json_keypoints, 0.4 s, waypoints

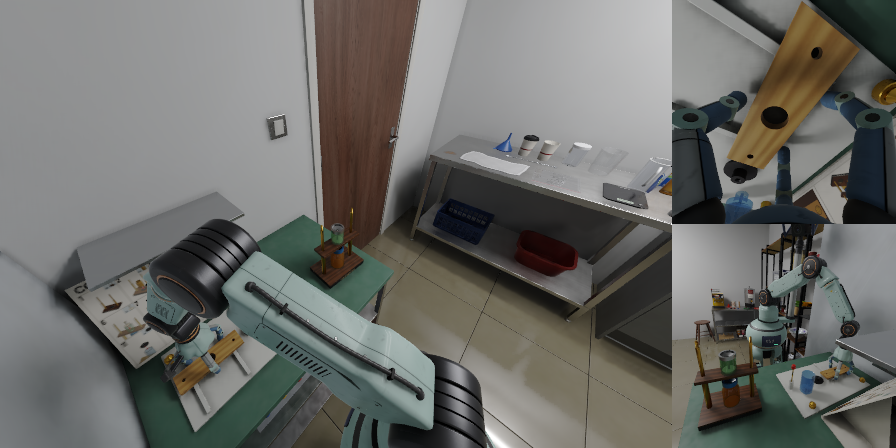R 492 269 32, 0 1 -100, 99 11 0, 93, tips 0 -55 147, 47 27 147, -48 27 147. Base. Camera 32 154 781, 58 -51 -64, -66 -75 0
{"arm": {"points": [491.5, 267.9, 151.9, 435.6, 262.6, 31.7, 548.1, 274.8, 32.1], "thumb": [0.0, -54.6, 146.7], "index": [47.1, 27.0, 147.1], "middle": [-47.6, 27.3, 146.9]}, "base": [0.0, 0.0, 0.000]}

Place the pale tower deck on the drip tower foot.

{"arm": {"points": [491.5, 267.9, 152.0, 441.5, 263.2, 31.8, 542.3, 274.2, 32.2], "thumb": [0.0, -47.2, 146.7], "index": [41.9, 24.3, 147.1], "middle": [-42.0, 24.5, 146.9]}}
